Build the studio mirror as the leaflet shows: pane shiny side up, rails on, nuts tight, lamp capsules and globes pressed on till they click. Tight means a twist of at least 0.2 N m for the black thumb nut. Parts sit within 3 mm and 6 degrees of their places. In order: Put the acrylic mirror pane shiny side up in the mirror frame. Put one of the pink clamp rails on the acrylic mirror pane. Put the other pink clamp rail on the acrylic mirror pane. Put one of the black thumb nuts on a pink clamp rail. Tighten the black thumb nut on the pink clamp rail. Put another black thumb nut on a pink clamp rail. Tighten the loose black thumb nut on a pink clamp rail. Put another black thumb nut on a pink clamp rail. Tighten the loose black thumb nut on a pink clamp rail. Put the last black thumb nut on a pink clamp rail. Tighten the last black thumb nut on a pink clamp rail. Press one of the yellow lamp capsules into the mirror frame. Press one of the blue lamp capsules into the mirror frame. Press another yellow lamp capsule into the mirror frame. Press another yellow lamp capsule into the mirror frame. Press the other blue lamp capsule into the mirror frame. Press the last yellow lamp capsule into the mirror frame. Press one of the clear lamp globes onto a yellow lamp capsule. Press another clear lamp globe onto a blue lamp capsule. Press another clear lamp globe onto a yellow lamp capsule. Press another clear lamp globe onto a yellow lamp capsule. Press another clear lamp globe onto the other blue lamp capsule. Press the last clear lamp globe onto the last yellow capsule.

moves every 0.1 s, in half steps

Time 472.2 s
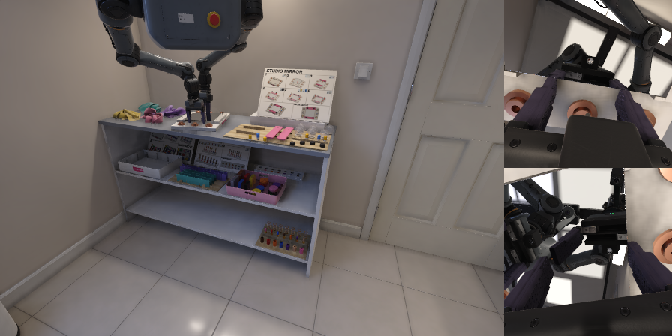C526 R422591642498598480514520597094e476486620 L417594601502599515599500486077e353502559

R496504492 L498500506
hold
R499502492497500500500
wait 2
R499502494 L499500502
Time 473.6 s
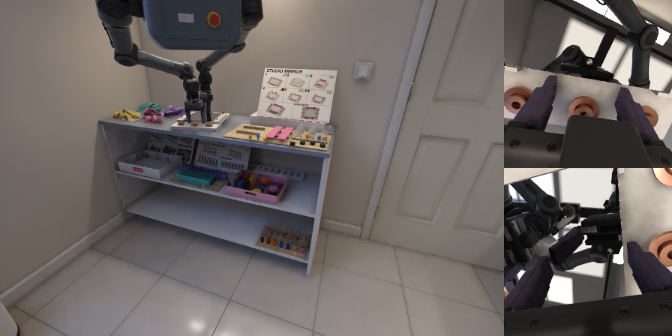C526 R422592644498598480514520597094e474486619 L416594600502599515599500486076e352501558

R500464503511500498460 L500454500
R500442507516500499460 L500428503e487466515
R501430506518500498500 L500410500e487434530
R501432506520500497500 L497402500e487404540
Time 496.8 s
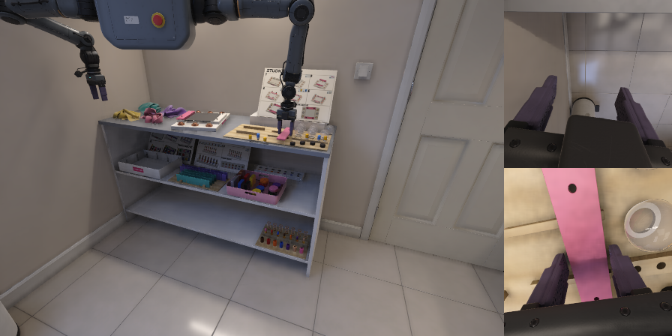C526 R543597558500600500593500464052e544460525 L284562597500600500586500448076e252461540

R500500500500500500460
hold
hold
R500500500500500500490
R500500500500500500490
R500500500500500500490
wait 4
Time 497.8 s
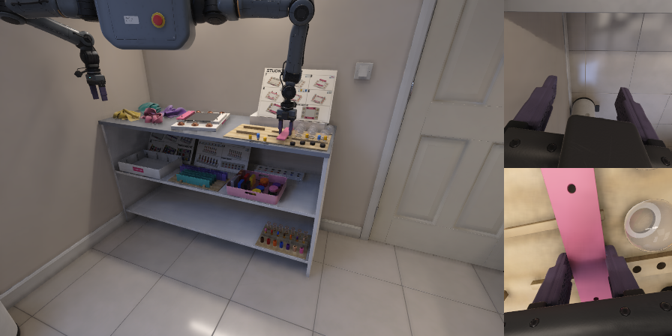C526 R543597558500600500593500464043e544460525 L284562597500600500586500448076e252461540

R500480500
R500456500e495474469 Le500500500
R501434498
R499420502500502500500
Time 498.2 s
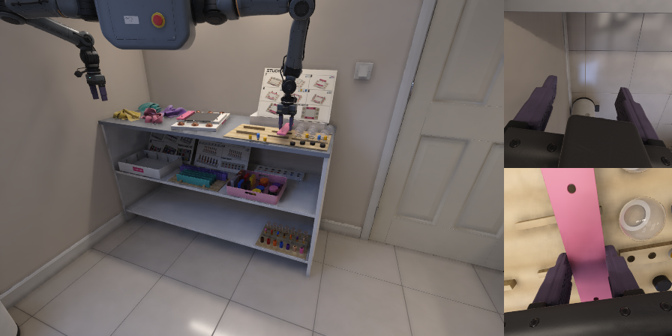C526 R542588558500600500593500464043e543455519 L284562597500600500586500448076e252461540

R490422508500510500500
R480434515500518500500
R468462524500526500500
R462486530500534500500e503516510
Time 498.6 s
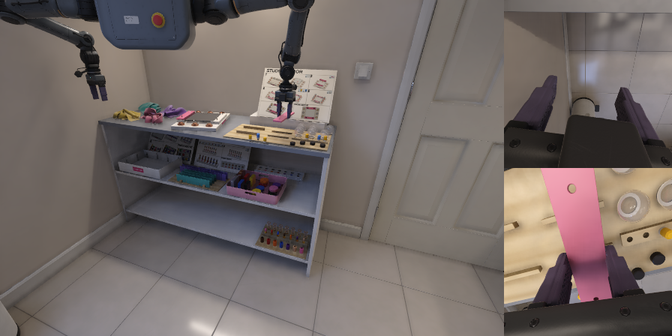C526 R538574561500600500588500452043e541450511 L285562597500600500586500448076e252461540

R457498533500538500500e508522520
R458500532499538502500e509518526
R458500532500536500500e508514530
R458500532500536500500e508518530
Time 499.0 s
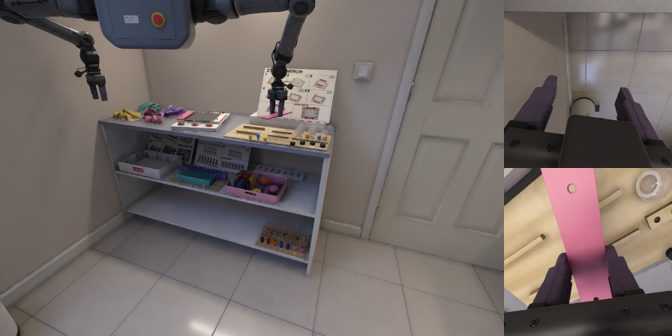C526 R529574568500600500571500429043e542454516 L284562597500600500586500448076e252461540

R458500529500536500500
R458500532500536500500
R459500530500538500500
R458498532500538500500
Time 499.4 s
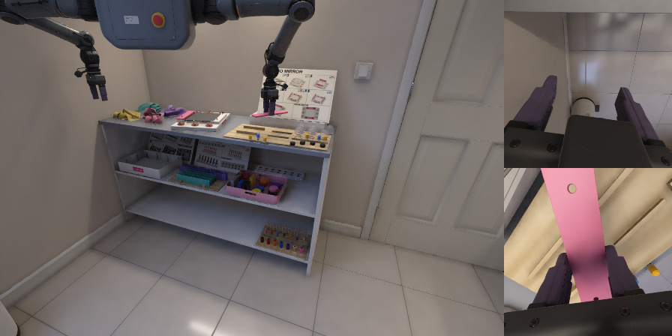C526 R520574575500600500548500412043e544457523 L284562597500600500586500448076e252461540

R458500532500536500500
R458500532500536500500
R458500532500538500500
R458500532500538500500
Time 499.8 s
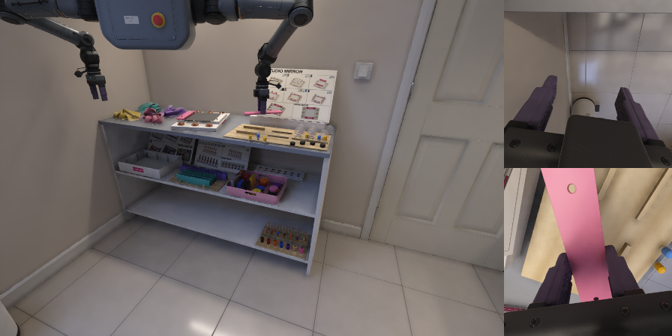C526 R511574581500600500525500403043e545460533 L284562597500600500586500448076e252461540

R458500532500536500500
R458500532500536500500
R458498532500538500500
R458498532500538500500
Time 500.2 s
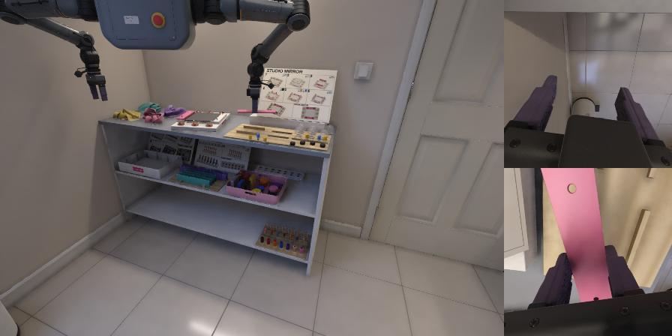C526 R501574589500600500493500400043e544463545 L284562597500600500586500448076e252461540

R458500532500538500500
R458500532500538500500
R459500530500536500500
R459500530500536500500e485508556
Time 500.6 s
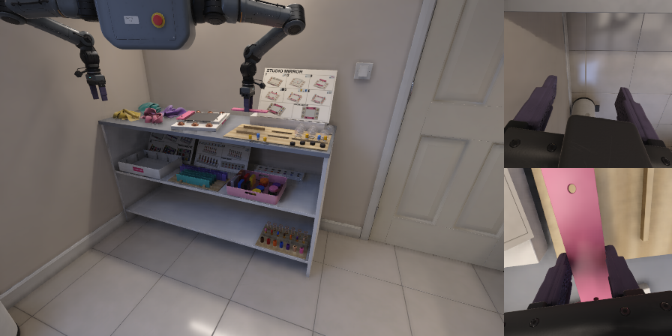C526 R492574595500600500465500406043e541467556 L284562597500600500586500448076e252461540

R458500532500538500500
R458498532500538500500
R458500529500536500500
R458500532500536500500
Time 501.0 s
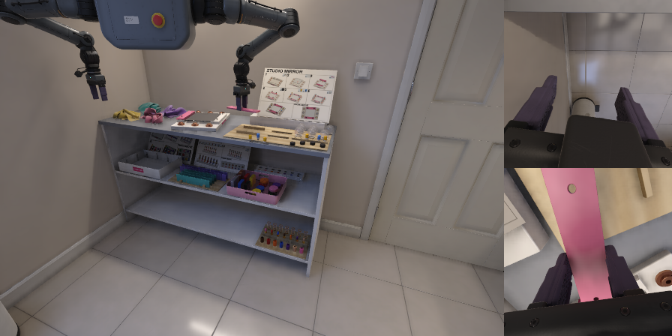C526 R482574602500600500440500420043e537469569 L284562597500600500586500448076e252461540

R458500532500538500500
R458498532500538500500
R458500532500538500500
R458500532500536500500e470502550
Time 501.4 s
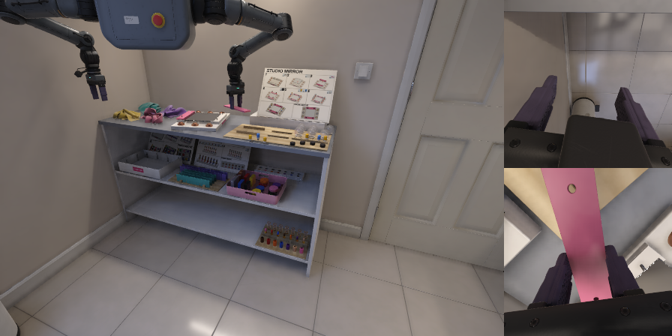C526 R473574609500600500420500441043e531472579 L284562597500600500586500448076e252461540

R458500532500536500500e467498550
R458498532500538500500e466504545
R458498532500538500500e468510539
R459500530500536500500e467512536
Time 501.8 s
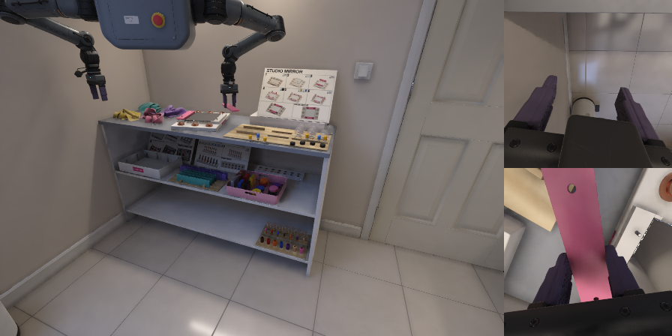C526 R463574616500600500406500466043e523473589 L284562597500600500586500448076e252461540

R459500530502536501500e466508535
R458500532502536501500
R459498530500536500500
R463500528500534500500
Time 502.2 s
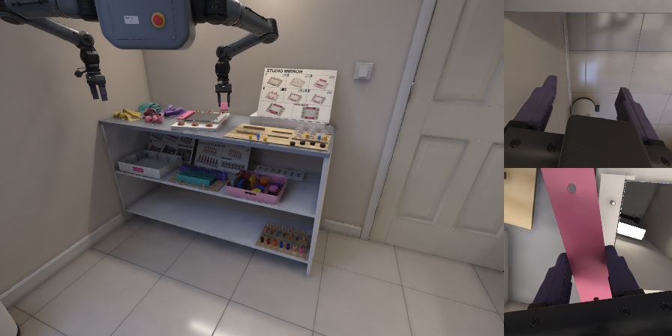C526 R454574623500600500400500493043e516475597 L284562597500600500586500448076e252461540

R468502524500528500500
R472504519500524500500
R481510513500516500500
R490512508500510500500
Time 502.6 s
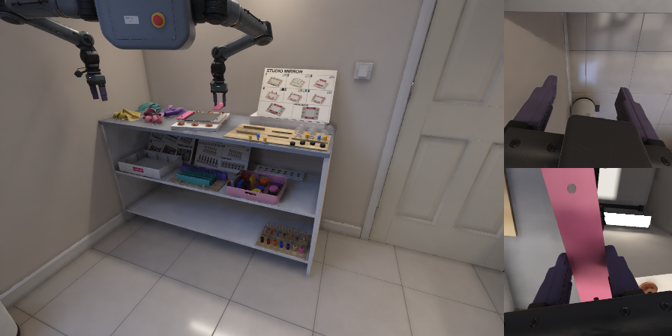C526 R448576627500600500401500511043e510477601 L284562597500600500586500448076e252461540

R495508504
R499502502
hold
hold
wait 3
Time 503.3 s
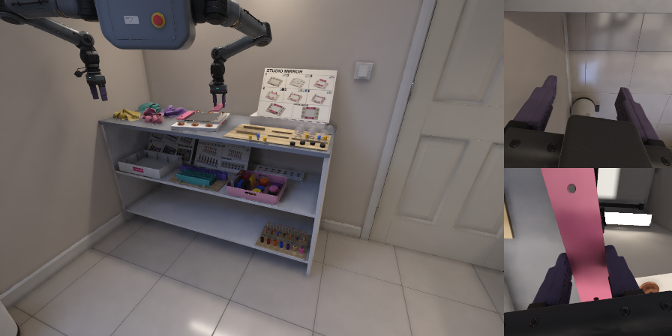C526 R448577627500600500401500513043e509478601 L284562597500600500586500448076e252461540

R500514500
R499528502
R499536502501502498500
R500538500
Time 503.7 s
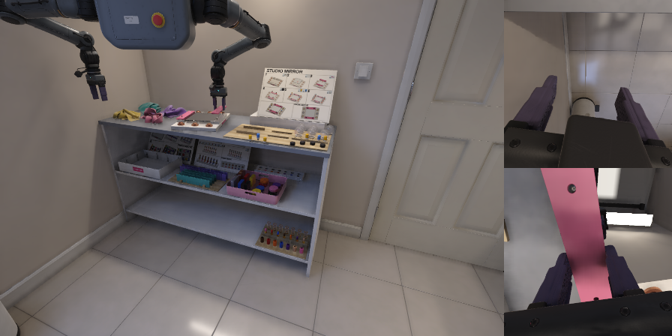C526 R448581628500600500401500514043e508481601 L284562597500600500586500448076e252461540

R501532498
R500522500
R499512502
R498506503
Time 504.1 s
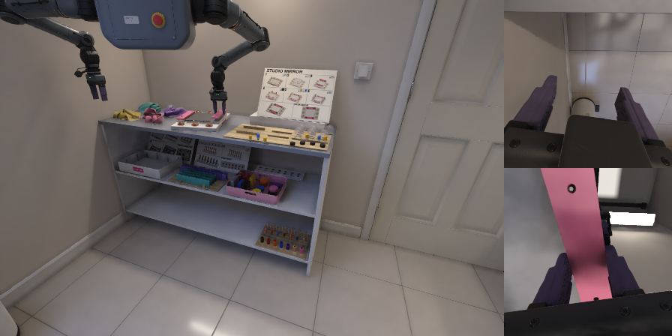C526 R448587628501600500401501514043e507484601 L284562597500600500586500448076e252461540

R497502500
R500502497
R502502497
R504502498
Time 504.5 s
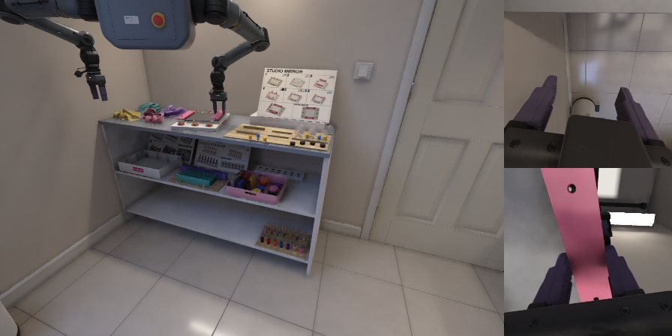C526 R447588628500600500401500514043e507484601 L284562597500600500586500448076e252461540

R503502500
R503504502
R500504503
R497504500e498496503
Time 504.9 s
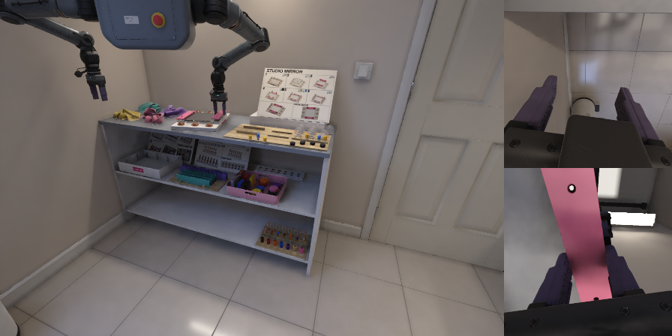C526 R448588628501600500401501514043e507484601 L284562597500600500586500448076e252461540

hold
hold
R498510499
R500520500502500501510
